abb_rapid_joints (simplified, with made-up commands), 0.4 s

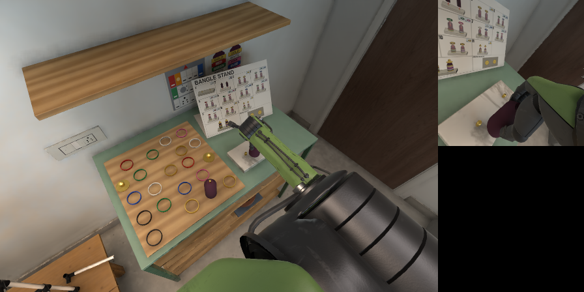R joints 3 36 88 -83 77, 440 -490 141, 0 0 -100, 24 -97 0, 43, tips 15 16 124, 21 74 125, 4 74 125, -12 67 122. Torso joints 860. Base. Head -37 53. Camera 110 -45 827, 48 -36 -80, -60 -80 0
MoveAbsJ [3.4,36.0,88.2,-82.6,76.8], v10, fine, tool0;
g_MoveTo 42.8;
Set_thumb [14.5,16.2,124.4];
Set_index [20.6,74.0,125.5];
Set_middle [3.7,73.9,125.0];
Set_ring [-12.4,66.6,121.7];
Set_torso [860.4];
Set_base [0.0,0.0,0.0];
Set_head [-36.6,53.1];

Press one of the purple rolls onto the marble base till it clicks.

MoveAbsJ [4.5,34.9,86.7,-78.6,71.3], v50, fine, tool0;
g_MoveTo 27.7;
Set_thumb [18.3,54.2,112.4];
Set_index [19.8,51.0,119.5];
Set_middle [4.6,59.2,119.6];
Set_base [-0.1,0.0,0.0];
